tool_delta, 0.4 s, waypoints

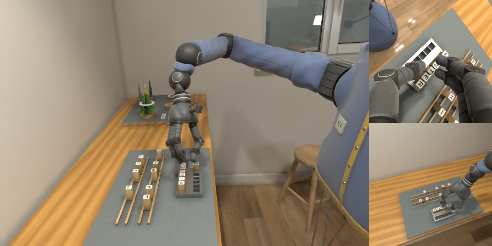R -16 428 783, 5 82 -56, -75 -34 -57, 18, tips 0 -21 177, 15 20 178, -15 20 178. Base. Camera 543, -2 37 93, 100 6 0

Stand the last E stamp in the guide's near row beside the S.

R504558518530499459500t500500500i500500500m500500500
